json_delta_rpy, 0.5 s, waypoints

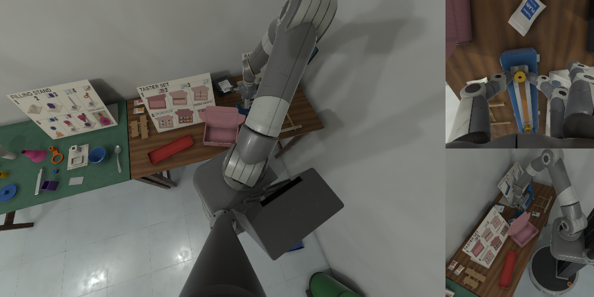R 463 -320 102, 0 0 -100, 90 -43 0, 27, tips 0 -27 176, 30 99 175, 0 24 178, -30 97 175. Camera -12 127 911, 31 -18 -93, -51 -86 0

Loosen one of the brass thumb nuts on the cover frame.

{"arm": {"position": {"x": -0.5, "y": -0.2, "z": -0.1}, "rotation": {"roll": -0.4, "pitch": -0.1, "yaw": -64.7}, "grip": 0.20, "thumb": {"thumb_x": 0.0, "thumb_y": -1.0, "thumb_z": 0.0}, "index": {"index_x": 0.0, "index_y": 23.8, "index_z": -16.9}, "middle": {"middle_x": 0.0, "middle_y": 0.9, "middle_z": 0.0}, "ring": {"ring_x": 0.0, "ring_y": 26.1, "ring_z": -17.1}}}
